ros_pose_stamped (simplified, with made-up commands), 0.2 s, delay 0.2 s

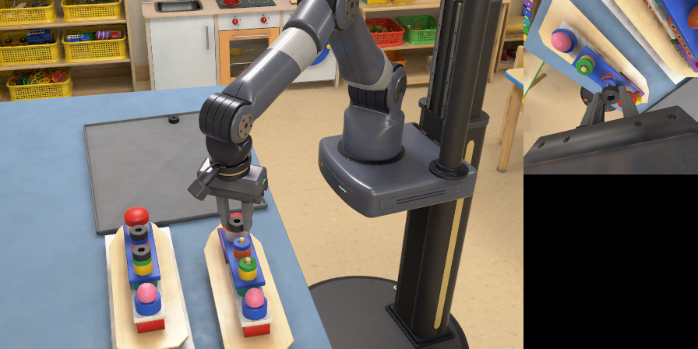R 507 313 196, -10 -13 -99, 78 -62 1, 31. Base. Camera 795 1232 865, -29 -81 -51, -94 34 0
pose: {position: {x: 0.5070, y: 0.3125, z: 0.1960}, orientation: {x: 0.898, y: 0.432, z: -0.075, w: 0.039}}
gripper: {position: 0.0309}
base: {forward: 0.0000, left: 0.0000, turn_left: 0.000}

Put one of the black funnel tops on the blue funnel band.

pose: {position: {x: 0.5019, y: 0.3108, z: 0.1892}, orientation: {x: 0.898, y: 0.432, z: -0.075, w: 0.039}}
gripper: {position: 0.0198}
base: {forward: -0.0001, left: 0.0001, turn_left: 0.000}
